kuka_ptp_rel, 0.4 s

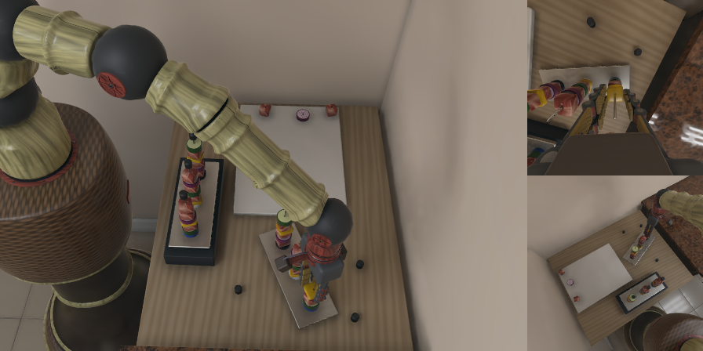R joints 31 28 50 51 0 49 -44, 621 -346 109, 1 0 -100, 23 -97 0, 34. Torso joints 355. Base. Camera 439 -770 1138, 9 58 -81, 99 -13 1

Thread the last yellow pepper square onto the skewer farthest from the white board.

PTP_REL {A1 -0.04, A2 1.35, A3 0.91, A4 -1.58, A5 -0.01, A6 -0.34, A7 0.02}
GRIP(44.8)
